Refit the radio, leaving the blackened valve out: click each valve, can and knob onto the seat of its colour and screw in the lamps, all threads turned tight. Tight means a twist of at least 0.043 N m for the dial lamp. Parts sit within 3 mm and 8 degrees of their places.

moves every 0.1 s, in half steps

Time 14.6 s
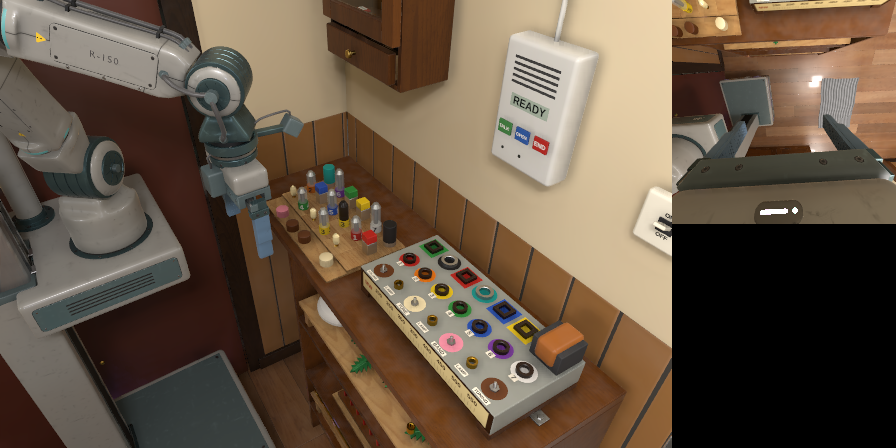C537 R460616399500600499551499414110e376535408

hold
B505500498
B519500492
B534500484
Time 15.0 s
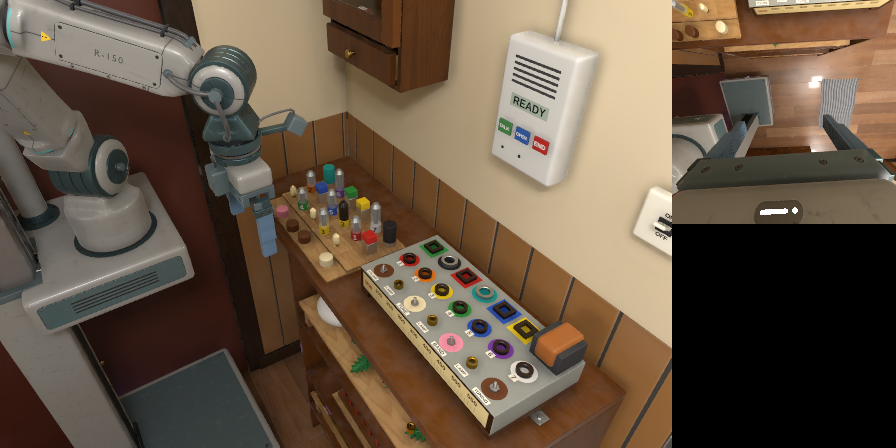C537 R462616399500600499551499414110e378535409

B543499479
B541499480
B529499487
B512500496
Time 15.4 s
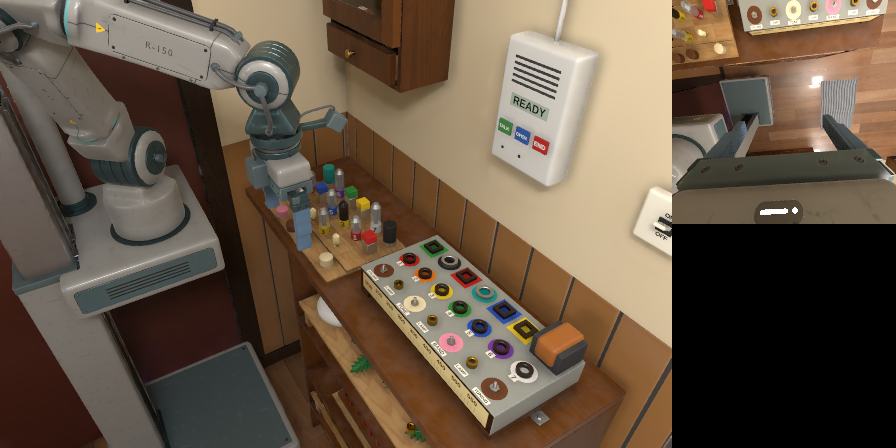C537 R475616403499600499546499411110e390535416

hold
hold
hold
hold
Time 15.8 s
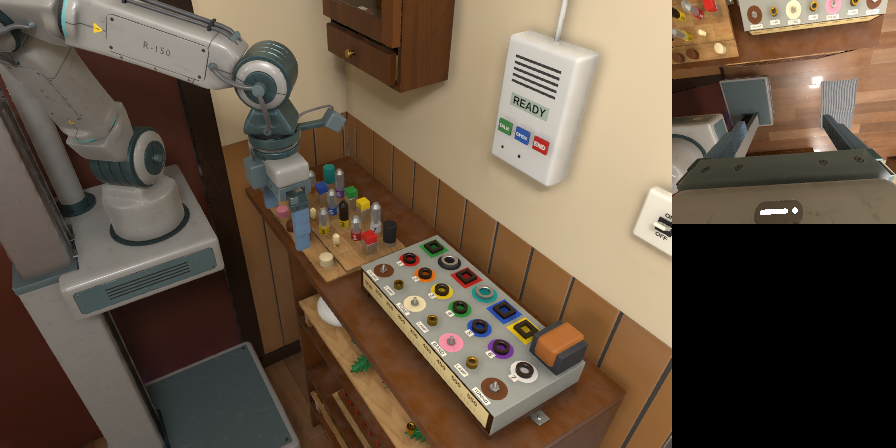C537 R474616402500600499546499411110e390535416

hold
hold
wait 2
R501498501
R507492510500502497500
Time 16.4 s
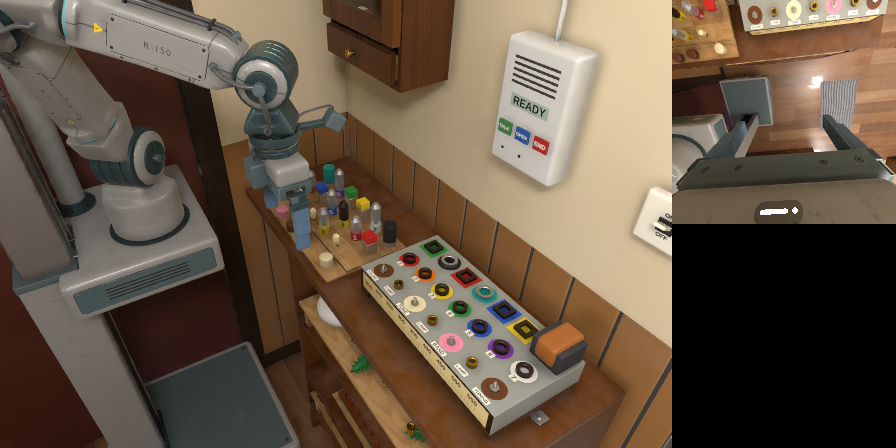C537 R474616402500600499546499411110e391535416

R516482526499504493500
R523472546498506489500e497478541
R534466567498506483500e497470559
R541464584498508480500e500468571
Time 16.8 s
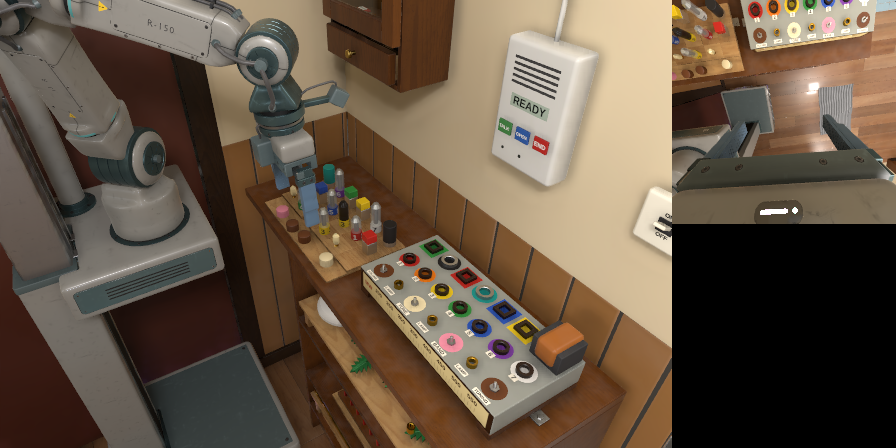C537 R479611412508600498542495410110e390531425

R546468598498510480500e505468582
R550478614499512482500e514470593
R552494626501514483500e524472600
R551514630503514486500e532478603
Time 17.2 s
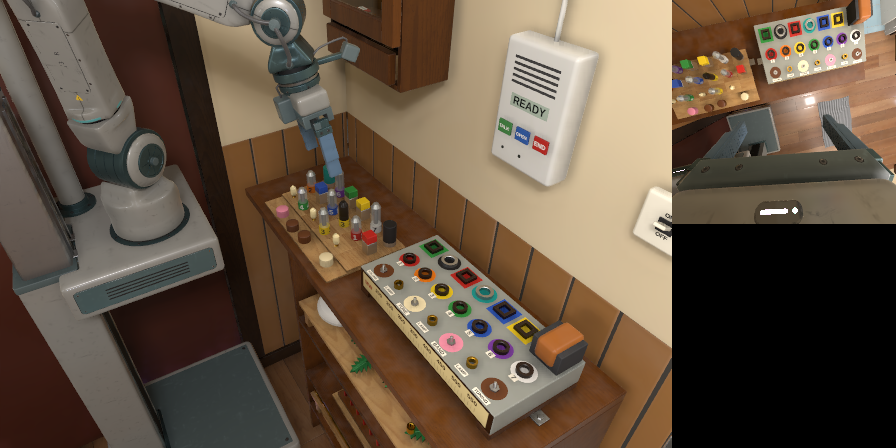C537 R490606436521598495533488406110e393524445

R546538631506514489500e541486604
R539560626507516493500e551496600
R532578615507518496500e558502593
R524590603507520499500e561510585
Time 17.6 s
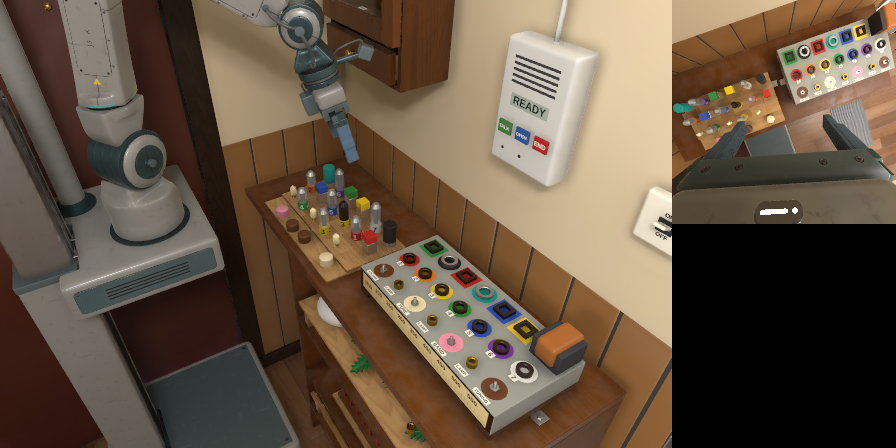C537 R499618463526596496521491403110e404523467

R512598584510522502500e565516571
R504596572510520505500e561518561
R496590555507520505500e557520548
R492578542507518505500
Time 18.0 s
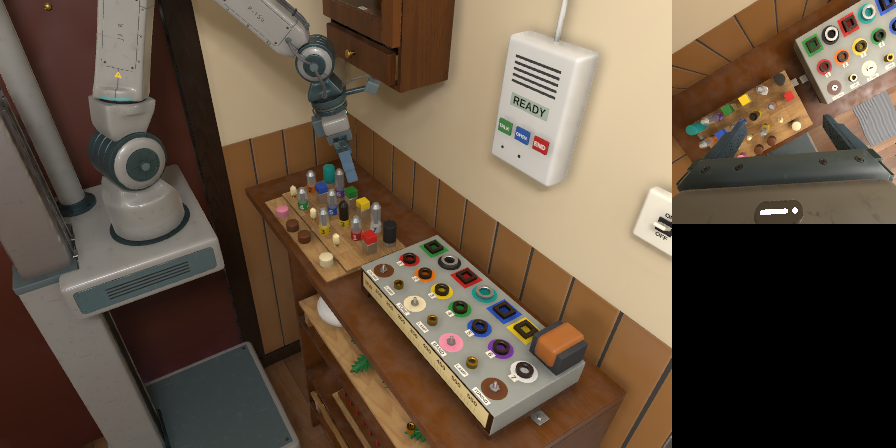C537 R500640479523597498505496400110e418527481

R492560529506512503500
R492540518503508503500
R494520508503504503500
R499506501
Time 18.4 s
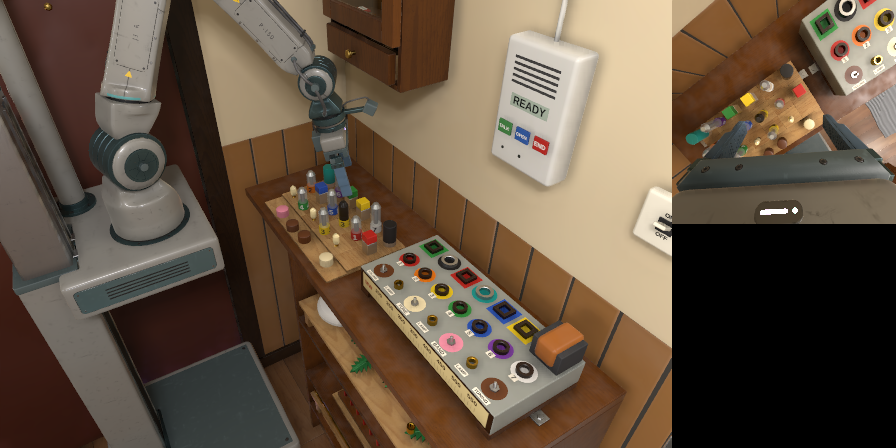C537 R498649483520598499498499400110e424529486

hold
hold
hold
R511508506500500494500
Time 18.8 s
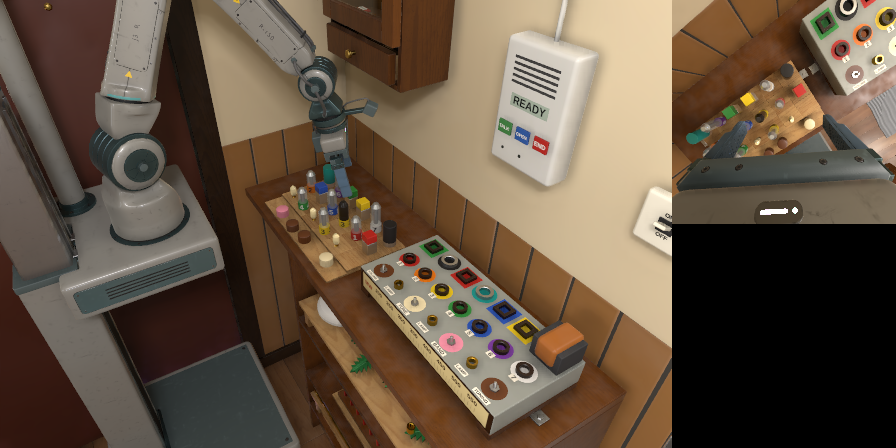C537 R498649483520598499498500400110e424529485

R525518515499502490460
R546534526499502487460
R562548535499500484460
R564564534499498482461
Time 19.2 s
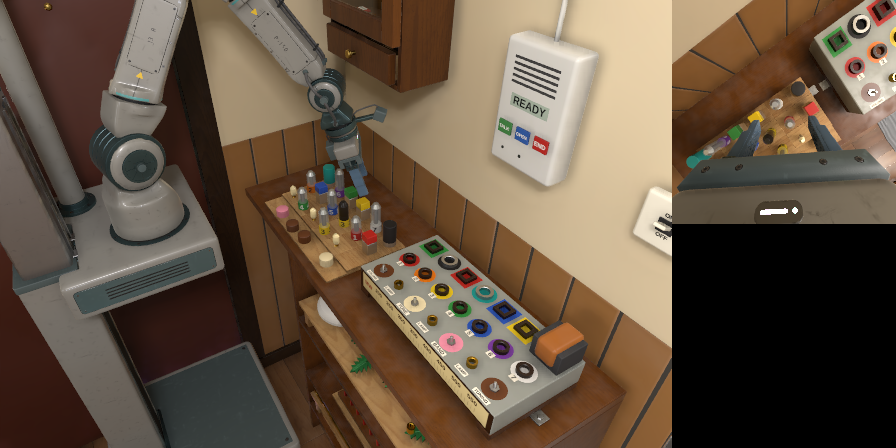C537 R509658489530595499498499400053e431534491

R554568529499500482500
R533556519499500484500
R515538508501500489500
R503518500502500493500
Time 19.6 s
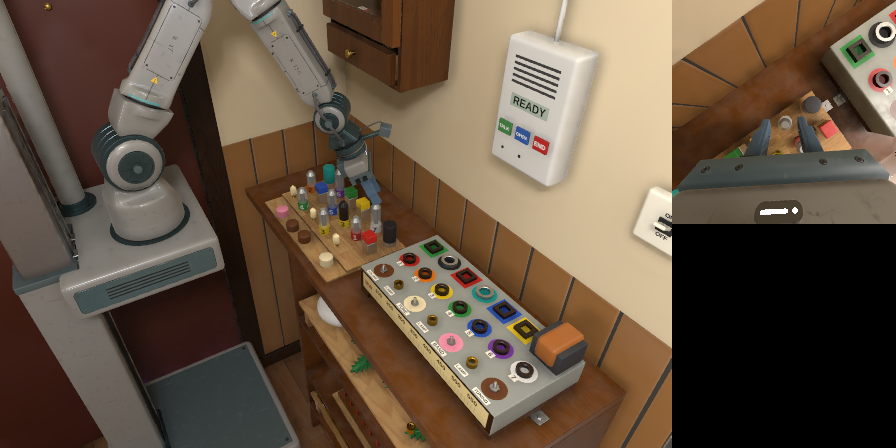C537 R515669493540592499497500400038e443541493

hold
R500500500
hold
R500504500
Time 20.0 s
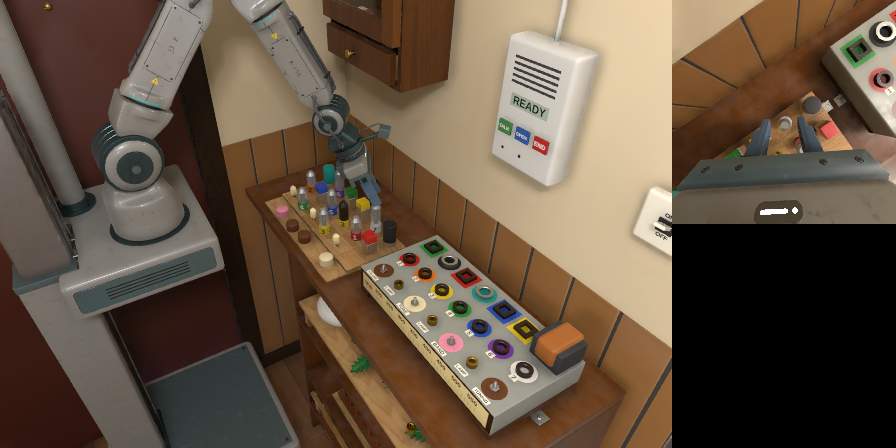C537 R515669493540592499497500400038e443541492

R500522500
R500546500
R501572499
R500586500
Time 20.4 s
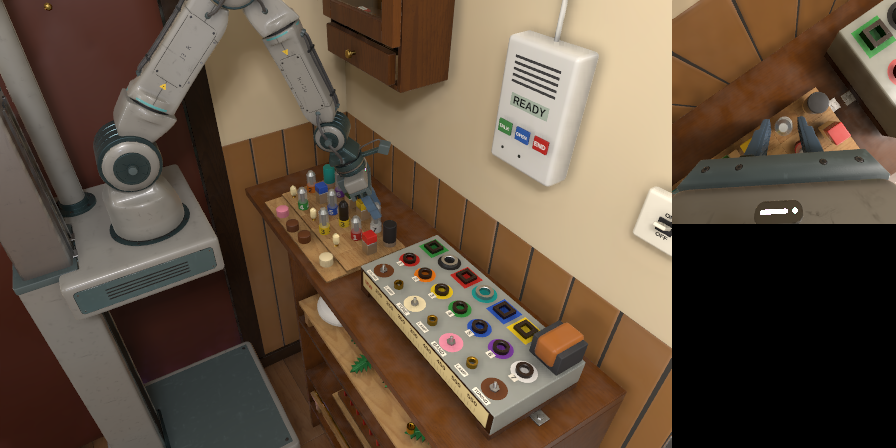C537 R515681493540592499497500400038e451546490

R500572500
R500548500
R500524500
hold
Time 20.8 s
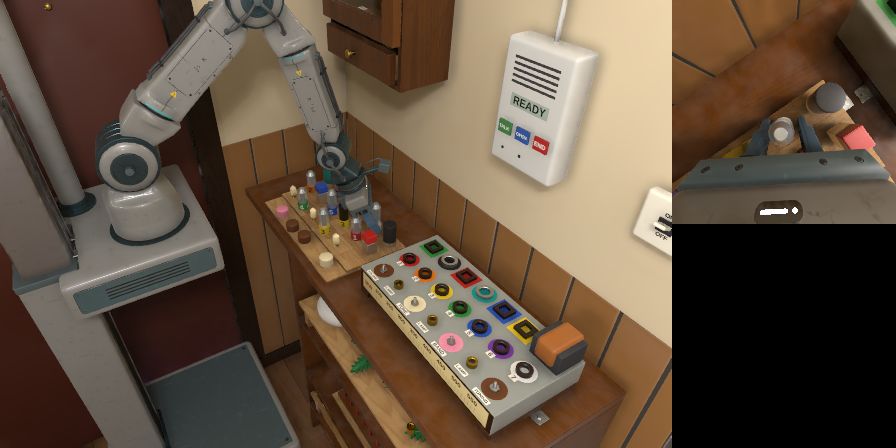C537 R515690493540592499497500400038e460554488

R499500501499498501500
R497498500499498501462
R500500500500500500500
hold
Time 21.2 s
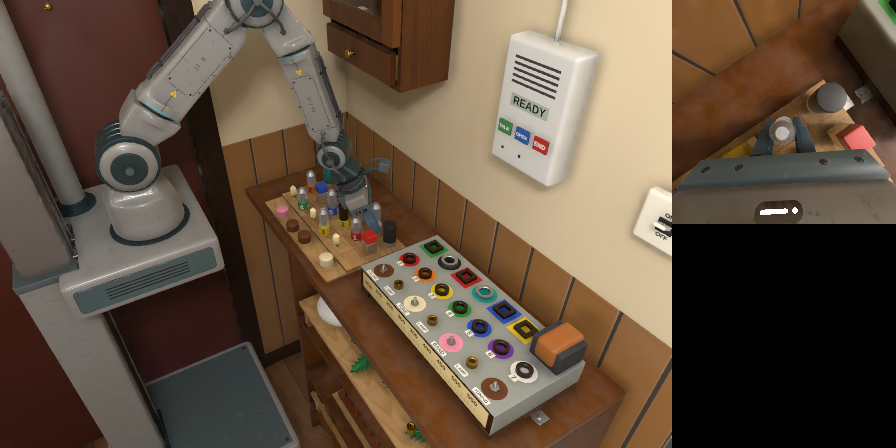C537 R515690493540592499498500400025e460554489

hold
R500500500
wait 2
R500478500
R499454499
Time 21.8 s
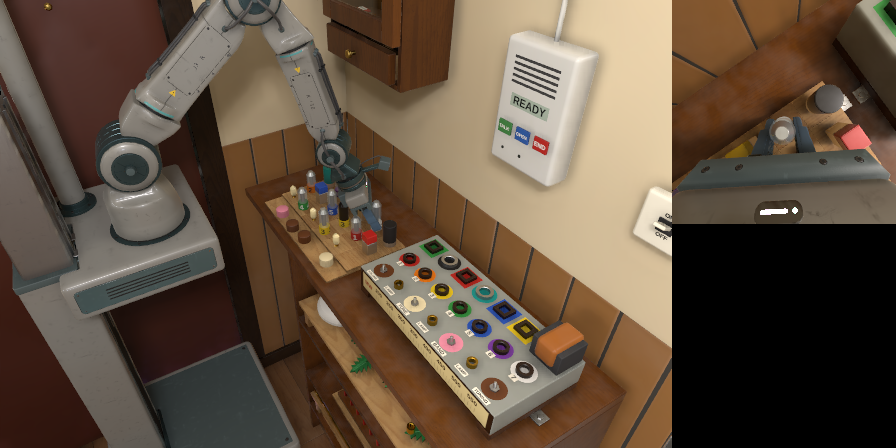C537 R515687493540592499498500400025e459553489

R502424493
R508406482
R524412449
R539434415
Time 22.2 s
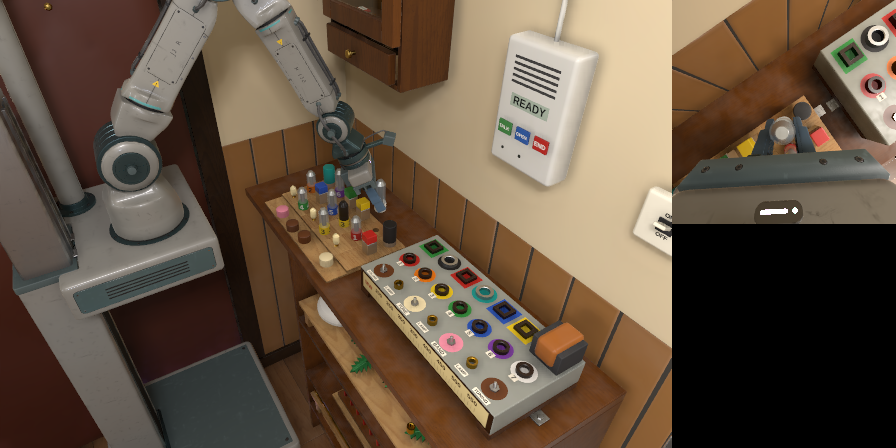C537 R518669485540592499498500400025e447542487

R549458393
R551474386
R552484385
R554492384
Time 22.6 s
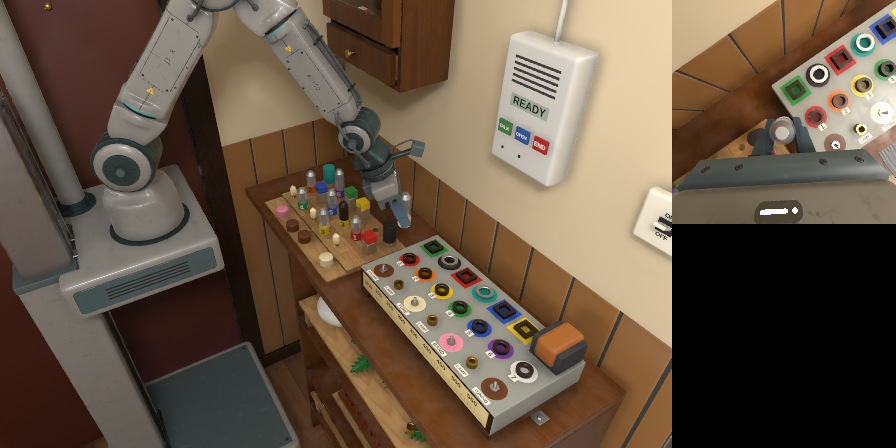C537 R530664461540592499498500400025e450541470

R554496384
R552496385
R551496383
R552496382499502499500
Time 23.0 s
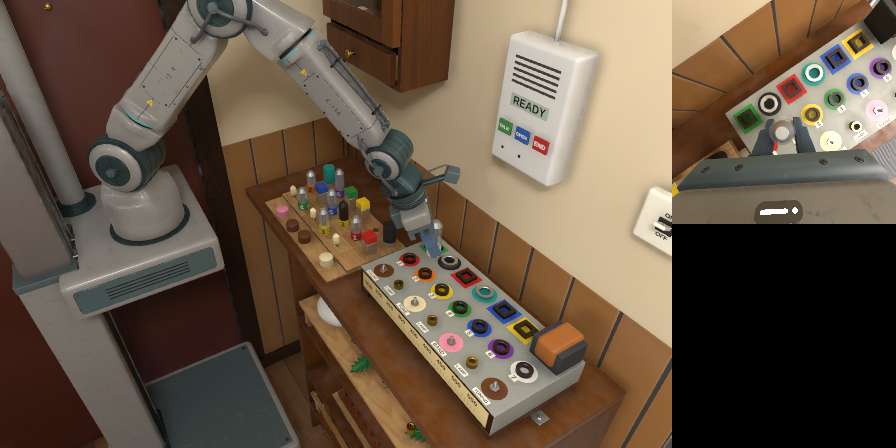C537 R541663436540592499498500400025e456546453

R554498384
R552498385
R552496385
R552496385
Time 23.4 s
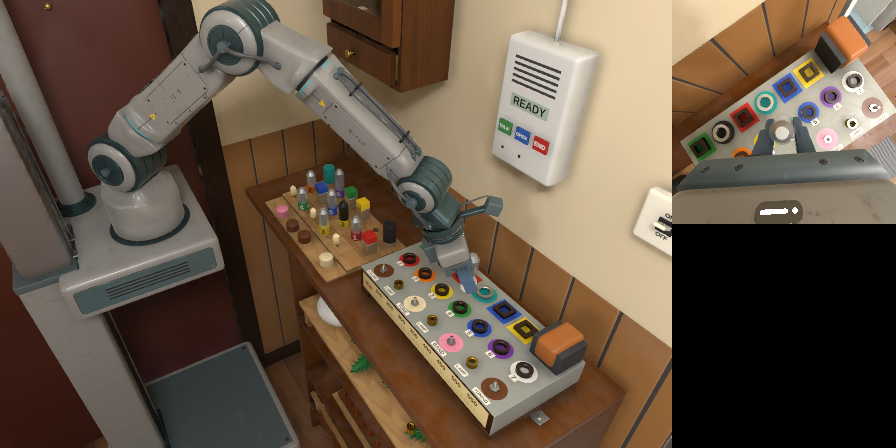C537 R551663414540592499497500400025e462556440

R552500385
R552506385
R553512386
R550518395
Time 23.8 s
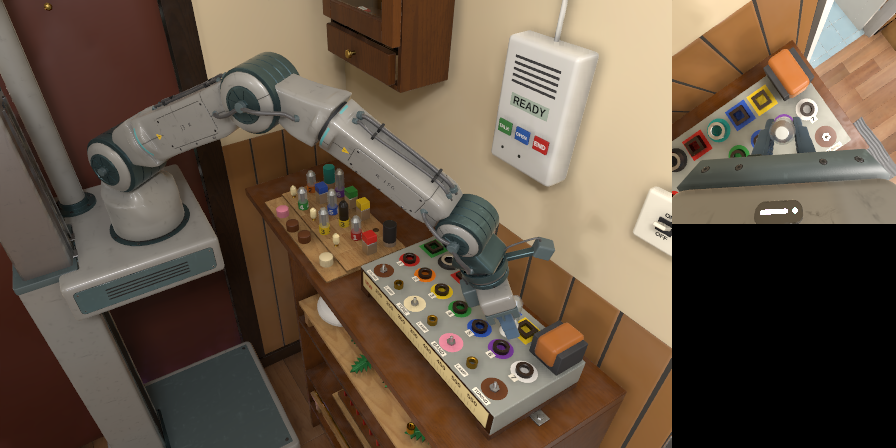C537 R564665386539592499497500400025e468573426

R536526424
R520528457
R509516483
hold
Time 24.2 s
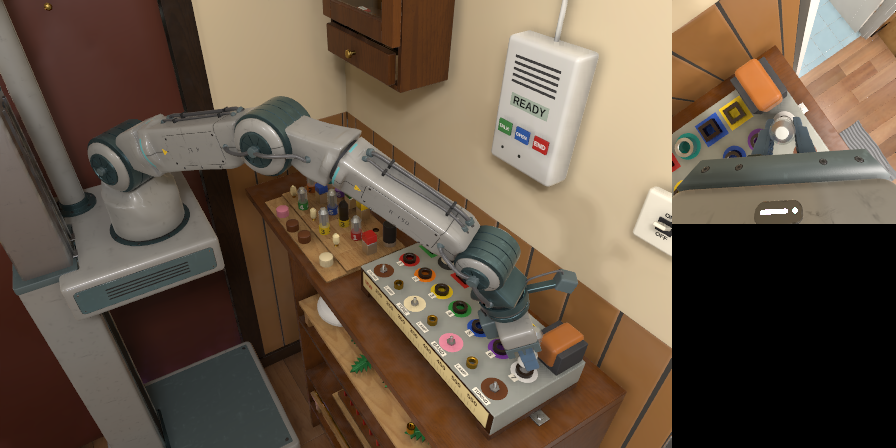C537 R568670377540592499497500400025e472587420

hold
hold
hold
R501510501
R503524500
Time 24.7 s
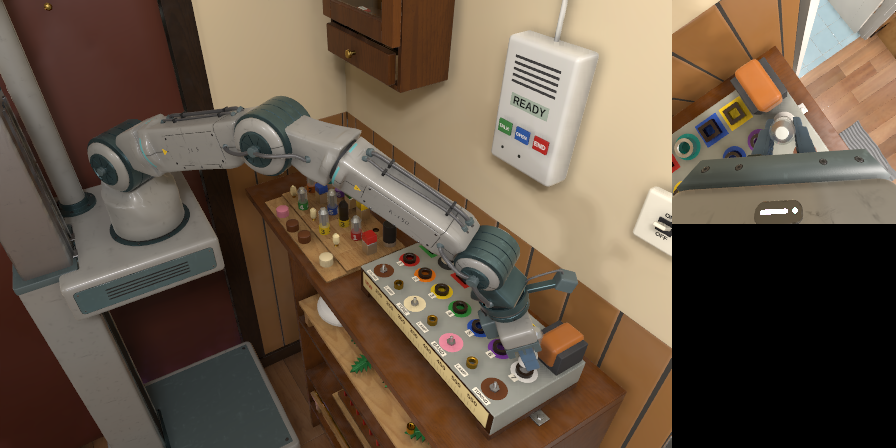C537 R568670377540592499497500400025e472588420

R503536500
R501538501
R500546500
R501552501501500501500
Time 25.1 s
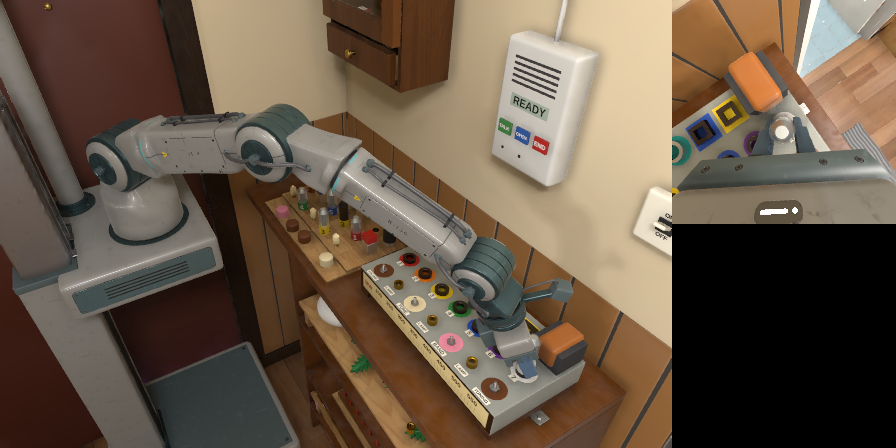C537 R568675378541591498497500400025e473591419

R500556500
hold
hold
hold
R500534500
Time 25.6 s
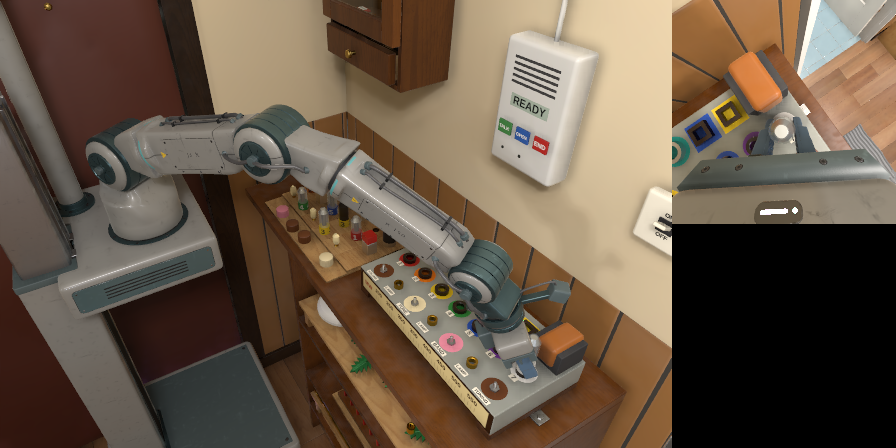C537 R568675378543590499497500400025e472591419

R500516500
R500504500
R500496500
R500494500
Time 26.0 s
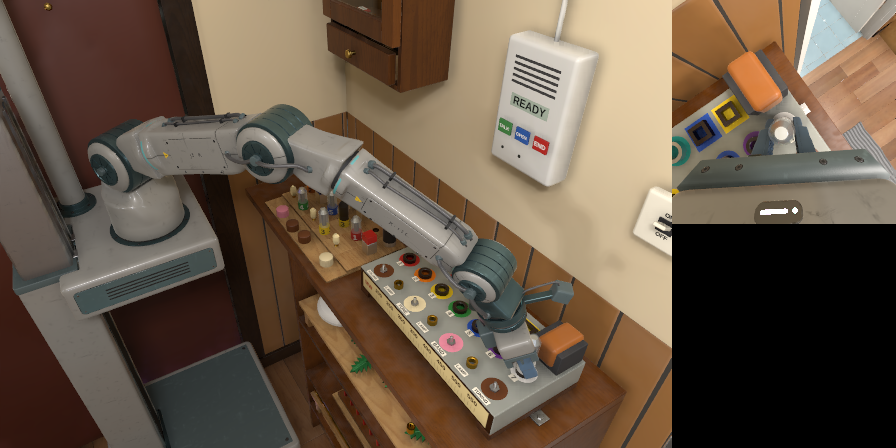C537 R568675378541591499497500400025e472590419

R500492500
hold
hold
R500492500501500501513
hold
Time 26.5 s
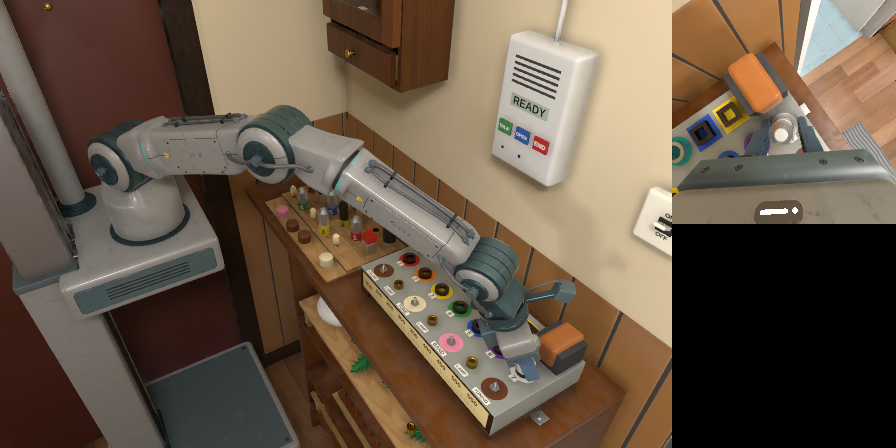C537 R569674377541591499497501400038e472591419

hold
R499504501
R499492501
R499470501
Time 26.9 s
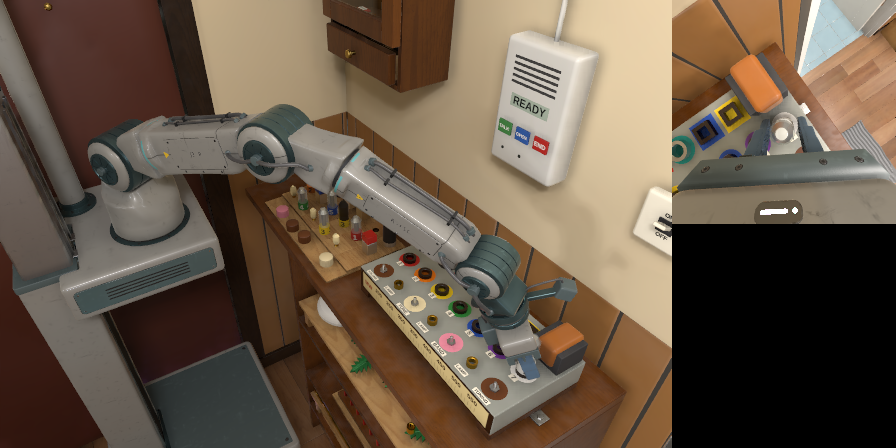C537 R568673378540592500497501400038e472590419

R499438501
R499406501
R495402507
R491428517
